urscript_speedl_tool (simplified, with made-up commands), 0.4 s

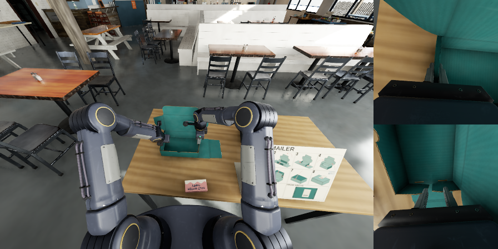R 79 663 507, 1 100 5, 3 -5 100, 39. L -160 708 524, 2 90 44, 100 0 -6, 8. Base. Head 0 46. Camera 744, 0 72 70, 100 0 0

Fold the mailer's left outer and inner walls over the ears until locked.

right: speedl(in_tool([0.000, -0.001, -0.001, 0.00, 0.00, 0.00]), a=5)
right: rq_move(161)
left: speedl(in_tool([-0.027, 0.002, 0.053, -0.01, 0.00, 0.00]), a=5)
left: rq_move(235)
set_base([0.000, 0.000, 0.000])
set_head([0.00, 0.00])
